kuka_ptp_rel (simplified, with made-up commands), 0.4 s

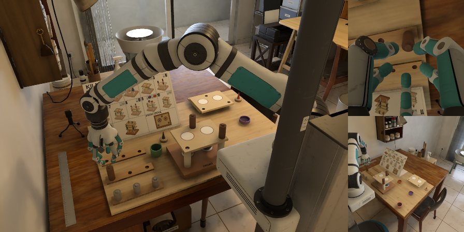R joints -53 51 75 -1 55 29, 455 517 141, 0 -2 -100, 91 42 -1, 46, tips 0 -31 146, 29 -9 146, 19 25 146, -18 25 147, -30 -9 147. Torso joints 740. Base. Camera -374 554 860, 77 -29 -57, -38 -93 -4

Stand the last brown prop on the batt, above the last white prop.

PTP_REL {A1 -0.09, A2 0.40, A3 -0.56, A4 0.00, A5 0.17, A6 0.09}
GRIP(46.1)
